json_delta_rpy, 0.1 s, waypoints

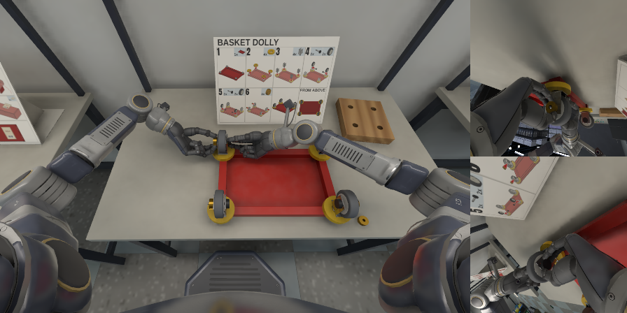R 493 11 86, 1 100 0, 32 0 -95, 18, tips 13 29 124, 23 61 125, 5 63 125, -10 43 56, -22 42 51. L 492 73 86, 0 -100 0, 44 0 90, 20, tips 16 -29 124, 24 -64 125, 6 -64 125, -10 -40 62, -21 -40 56. Base. Head 0 57. Camera 104 0 598, 54 0 -84, 0 -100 0

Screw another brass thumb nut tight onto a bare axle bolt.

{"right": {"position": {"x": 0.0, "y": 2.0, "z": 0.0}, "rotation": {"roll": 0.4, "pitch": 47.6, "yaw": 0.6}, "grip": 0.04, "thumb": {"thumb_x": 2.0, "thumb_y": 16.7, "thumb_z": -4.8}, "index": {"index_x": -0.9, "index_y": -8.0, "index_z": -2.2}, "middle": {"middle_x": 0.3, "middle_y": -9.1, "middle_z": -3.6}, "ring": {"ring_x": 0.6, "ring_y": -1.3, "ring_z": 0.1}, "little": {"little_x": 0.8, "little_y": -0.9, "little_z": 0.0}}, "left": {"position": {"x": -0.7, "y": 0.9, "z": -0.4}, "rotation": {"roll": -0.1, "pitch": -48.0, "yaw": 0.0}, "grip": 0.05, "thumb": {"thumb_x": 0.5, "thumb_y": -15.4, "thumb_z": -4.2}, "index": {"index_x": -1.1, "index_y": 7.2, "index_z": -1.8}, "middle": {"middle_x": 0.0, "middle_y": 6.5, "middle_z": -2.6}, "ring": {"ring_x": 0.1, "ring_y": -0.2, "ring_z": -3.9}, "little": {"little_x": -0.1, "little_y": -0.3, "little_z": -2.6}}, "base": {"forward": -0.1, "left": -0.3, "turn_left": 0.0}, "head": {"pan": 0.2, "tilt": -0.5}}
